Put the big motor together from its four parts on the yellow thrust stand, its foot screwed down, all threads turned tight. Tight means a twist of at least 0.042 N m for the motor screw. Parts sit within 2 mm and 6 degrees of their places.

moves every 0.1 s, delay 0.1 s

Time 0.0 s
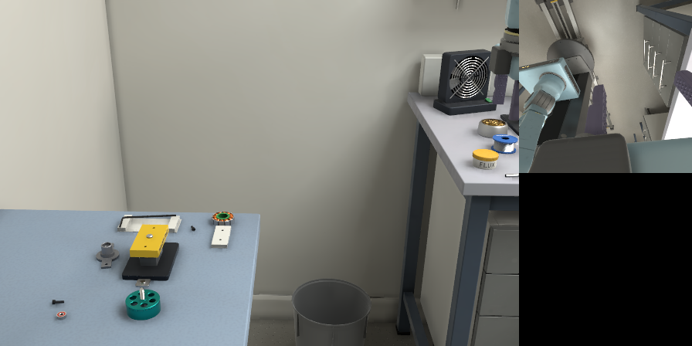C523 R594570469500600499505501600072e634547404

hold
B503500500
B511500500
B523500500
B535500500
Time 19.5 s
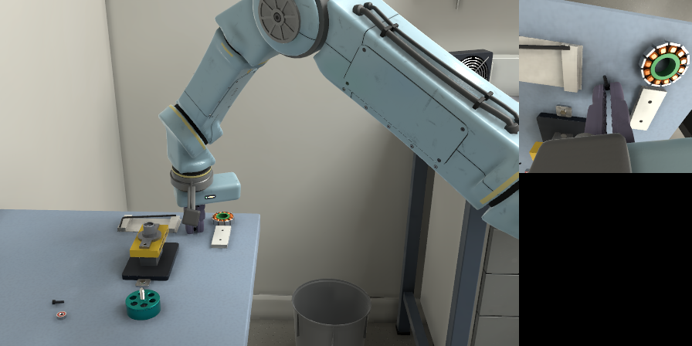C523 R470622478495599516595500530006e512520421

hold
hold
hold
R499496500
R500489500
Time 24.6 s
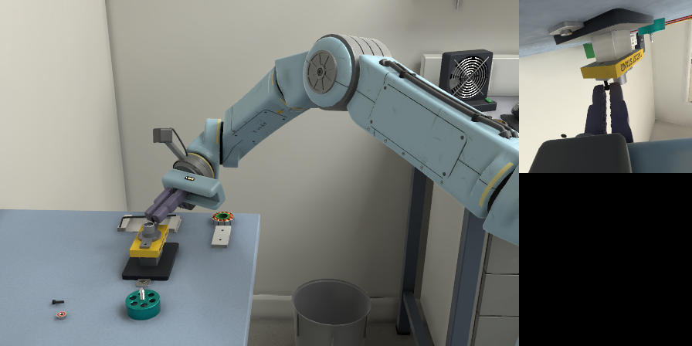C523 R456607461449530419584498446005e529548452

hold
hold
R500501500
R500499500
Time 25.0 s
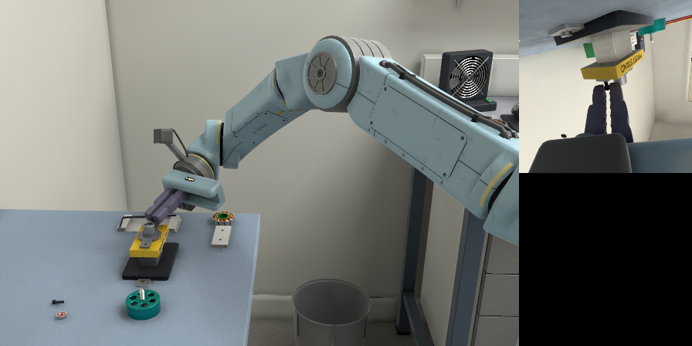C523 R456607461449530419584498446005e529548452

hold
R500499501
hold
R501501501
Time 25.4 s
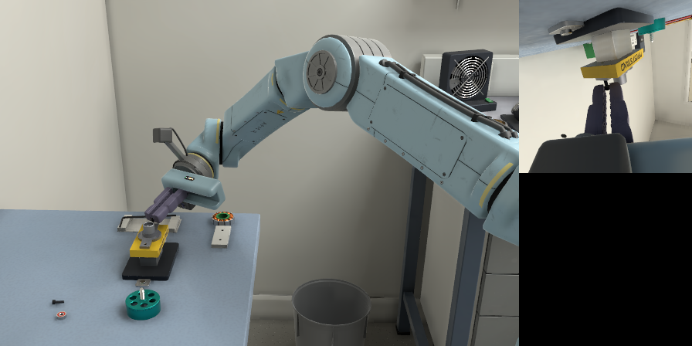C523 R456607461449530419584498446005e529548452

R501503501
R500504501
R500504501
hold
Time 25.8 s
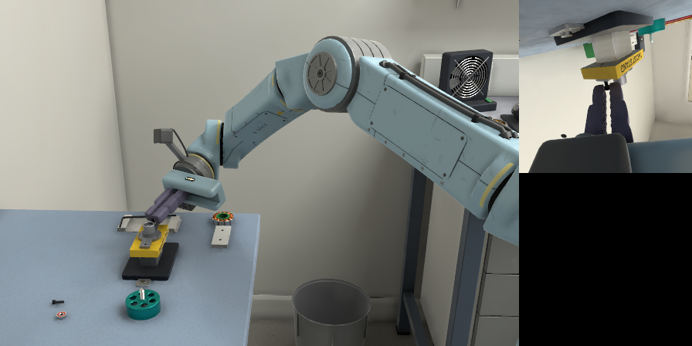C523 R456607461449530419584498446005e529548452

hold
R500501500
R500499500
hold
R500499499
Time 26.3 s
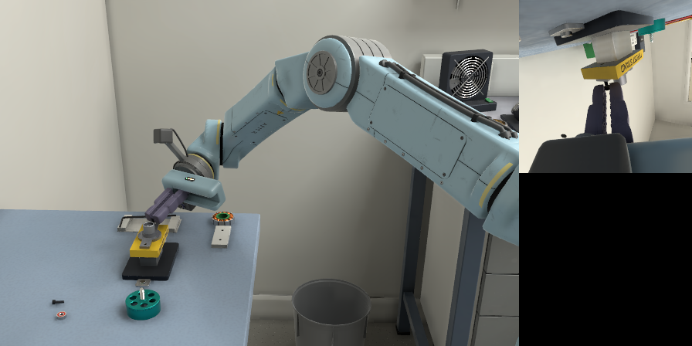C523 R456607461449530419584498446005e529548452

hold
R500501500
R500503500
R500504500
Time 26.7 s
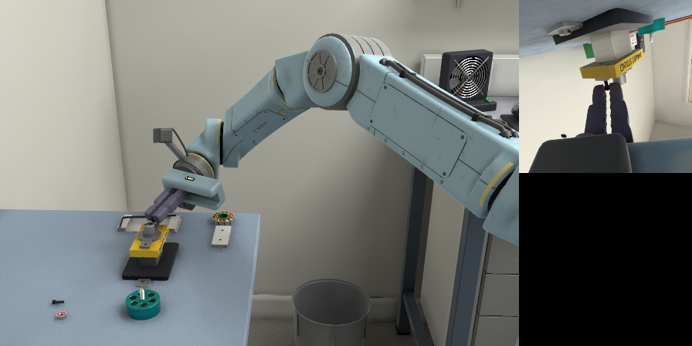C523 R456607460449530419584498446005e529547451

hold
hold
hold
R500500500500500500510
R500500500500500500504
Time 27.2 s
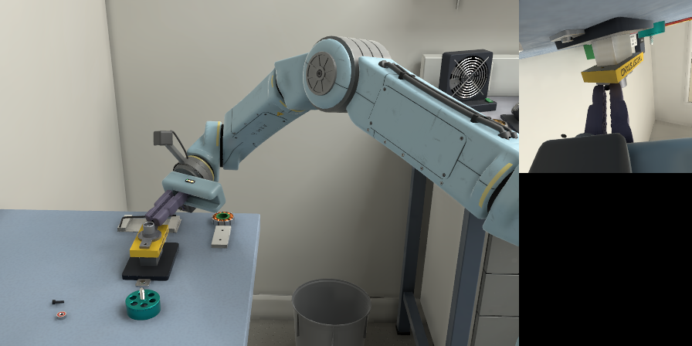C523 R456608460449530419584498446005e528548452

hold
hold
hold
hold
R500493500
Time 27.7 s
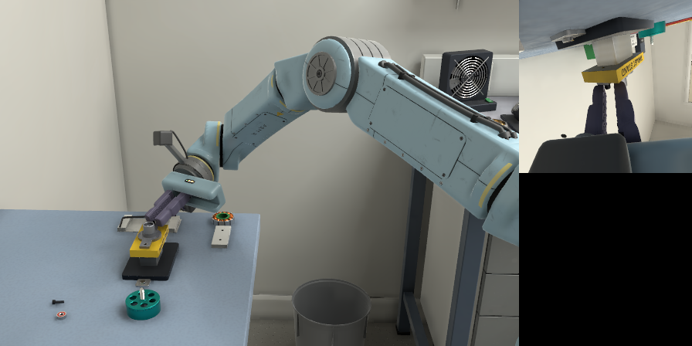C523 R456608460449530419584498446010e528548452

R499486500
R496485497503502498500
R492490493506504495500
R485493486513508489500
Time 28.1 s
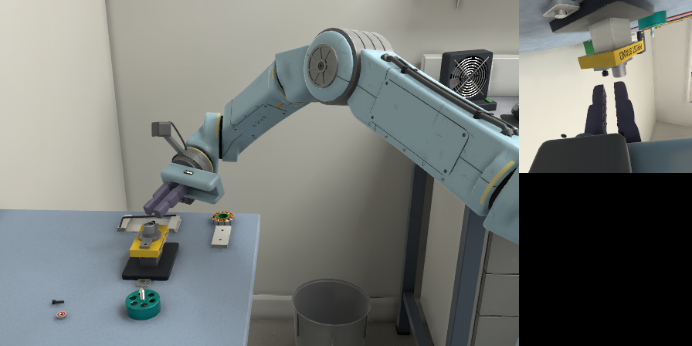C523 R455604460449532420584498445010e528544450

R479495480519512484500
R475499475522514480500
R475504475523515478500
R476507476522515477500
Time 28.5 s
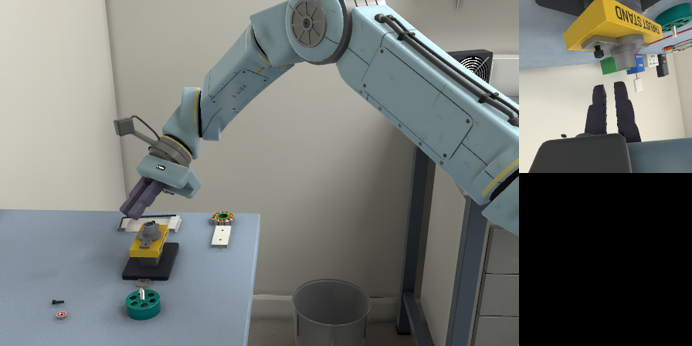C523 R447602452448561440573496432010e520525434

R478508476520515477500
R479509477518514477500
R478511475517514475500
R478513475517514474500
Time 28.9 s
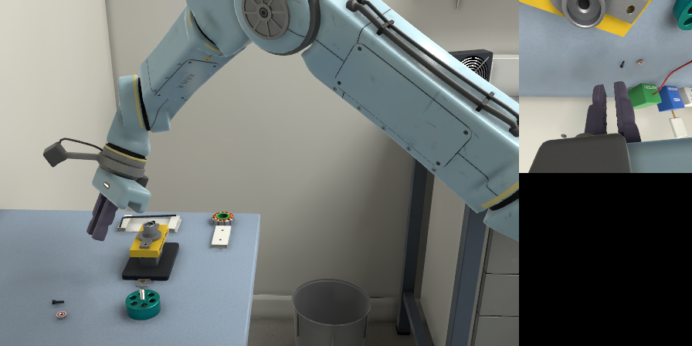C523 R437605442465590473555497417010e506517407

R479514475515514474500
R482516476513513475500
R485516480510511478500
R489514486507507484500
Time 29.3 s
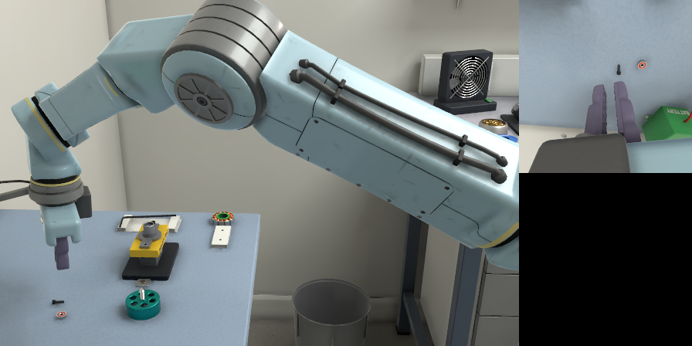C523 R429611432499600499536499407010e490531386

R495509493504504491500
hold
hold
hold
